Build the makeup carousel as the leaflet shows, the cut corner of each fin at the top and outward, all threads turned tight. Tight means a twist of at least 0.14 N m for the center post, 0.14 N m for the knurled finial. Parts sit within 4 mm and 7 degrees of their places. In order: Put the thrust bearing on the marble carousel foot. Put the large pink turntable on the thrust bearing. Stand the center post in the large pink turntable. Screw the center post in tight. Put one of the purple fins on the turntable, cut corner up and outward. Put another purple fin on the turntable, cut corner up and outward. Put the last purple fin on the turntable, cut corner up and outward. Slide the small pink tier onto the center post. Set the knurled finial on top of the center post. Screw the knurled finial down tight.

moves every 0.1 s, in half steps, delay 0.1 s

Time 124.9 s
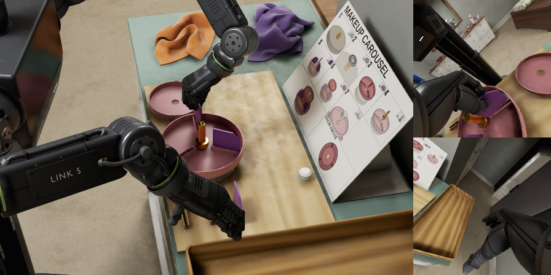C545 R500706411500600500600500493081t513490603i518589604m503590605r489590602l476588586e409658378 L493765547500600500598500522000t512468604i520455605m503457605r492464547l482465543e475679591

hold
L498500501
hold
L498502501501506502500
L498502501500514504500
L499502503502520506500t499486495i498507497
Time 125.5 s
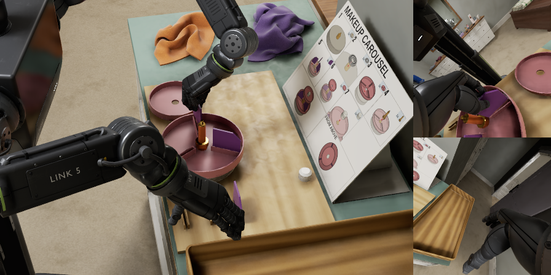C545 R500706411500600500600500493081t513490603i518589604m503590605r489590602l476588586e409658378 L493766547500600501598500520000t512468604i520455605m503457605r492464547l482465543e475679590

L499502503500520507500
L499502503500516504500
hold
hold
L497498502500500500500
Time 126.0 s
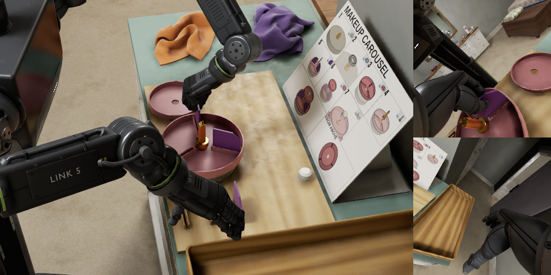C545 R500706411500600500600500493081t513490603i518589604m503590605r489590602l476588586e409658378 L494766547496600501600504508000t512468604i519455605m503457605r492464547l482465543e477680588

hold
hold
L498504501500498500500
L498510501
L498518501499498498500
L498522501
